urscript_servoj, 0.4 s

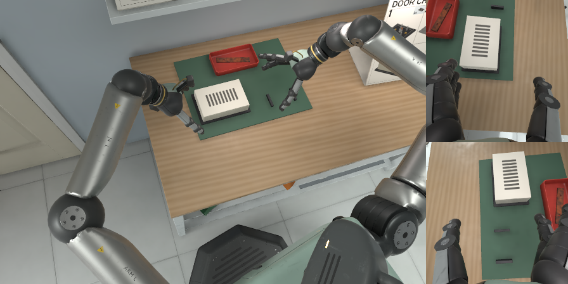R joints 127 67 -118 98 -64 41 144, 546 -298 130, 13 60 -79, 98 -21 1, 126, tips 0 -76 145, 23 102 129, 0 74 147, -23 103 129. L joints 105 21 -94 73 -65 40 143, 601 -32 125, -13 -60 -79, -98 20 1, 126, tips 0 76 145, 23 -74 147, 0 -74 146, -23 -74 147. Torso joints 526. Base. Camera 215 187 967, 29 -24 -93, -50 -86 7
servoj([2.2199, 1.1685, -2.0523, 1.7087, -1.1189, 0.7155, 2.5109]) # right
rq_move(0) # right
set_thumb([0.000, -0.076, 0.145]) # right
set_index([0.023, 0.102, 0.129]) # right
set_middle([0.000, 0.074, 0.147]) # right
set_ring([-0.023, 0.103, 0.129]) # right
servoj([1.8303, 0.3635, -1.6424, 1.2711, -1.1419, 0.6944, 2.4993]) # left
rq_move(0) # left
set_thumb([0.000, 0.076, 0.145]) # left
set_index([0.023, -0.074, 0.147]) # left
set_middle([0.000, -0.074, 0.146]) # left
set_ring([-0.023, -0.074, 0.147]) # left
set_torso([0.526])
set_base([0.000, 0.000, 0.0000])

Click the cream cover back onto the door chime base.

halt
